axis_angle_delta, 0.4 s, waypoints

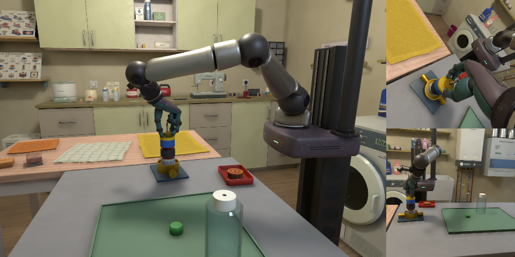R 559 68 974, 1 0 -100, -82 -57 -1, 28, tips 15 24 125, 24 67 125, 6 67 125, -10 43 55, -22 42 51. Base. Camera 549 941 1187, -9 -97 -22, -100 10 0

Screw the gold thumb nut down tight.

position: 0.0 0.1 0.0; rotation: -0.01 0.00 1.00 57.4; gripper: 3.9; thumb: 0.0 -0.3 0.0; index: 0.0 0.6 0.1; middle: 0.0 0.8 0.0; ring: 0.0 -0.3 0.9; little: 0.0 -0.2 0.4
base: 0.0 0.0 0.0
